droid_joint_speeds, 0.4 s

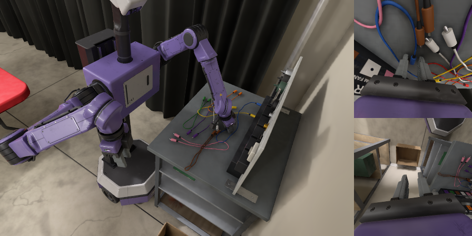R joints 136 84 82 117 -11 -145 73, 382 -358 1073, 14 6 -99, -39 92 0, 27. L joints 138 -8 9 100 -32 -42 116, 553 233 819, 22 36 -90, -86 51 0, 27. Torso joints 646. Base. Camera 700 -607 1674, -34 61 -72, 82 56 8

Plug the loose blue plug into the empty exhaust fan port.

[0.00, 0.00, 0.00, 0.00, 0.00, 0.00, 0.00, 0.71, 0.00, 0.00, 0.00, 0.00, 0.00, 0.00, -0.01, 1.00, 0.000, 0.000, 0.000, 0.000]
